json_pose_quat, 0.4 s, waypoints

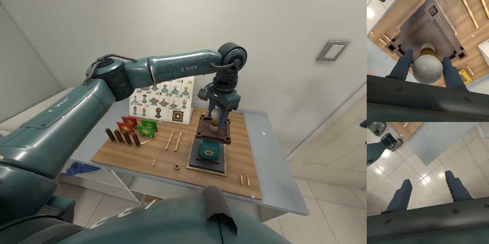R 379 -361 364, 0 1 -100, 88 -47 0, 63. L 469 -31 266, 0 0 -100, 80 60 0, 54. Base. Head 12 43. Camera 110 17 567, 72 15 -68, 21 -98 0
{"right": {"position": [0.379, -0.361, 0.364], "rotation": [0.002, -0.857, -0.515, -0.003], "gripper": 0.063}, "left": {"position": [0.469, -0.031, 0.266], "rotation": [0.002, 0.450, 0.893, 0.000], "gripper": 0.054}, "base": [0.000, 0.000, 0.000], "head": [0.209, 0.749]}

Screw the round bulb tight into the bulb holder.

{"left": {"position": [0.469, -0.030, 0.266], "rotation": [0.000, 0.076, 0.997, -0.001]}}
